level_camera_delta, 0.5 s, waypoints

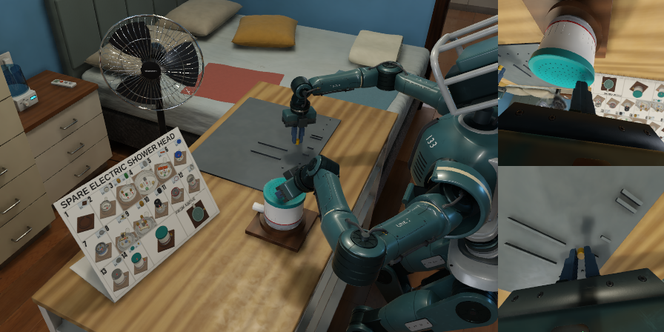R 173 943 1372, 0 100 -1, 97 0 24, 13. L 86 841 958, -44 77 47, -73 0 -68, 0. Base. Camera 1802, 0 61 79, 100 0 0

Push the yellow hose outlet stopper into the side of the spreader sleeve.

R486469381500530500487 L500500500 B500500500
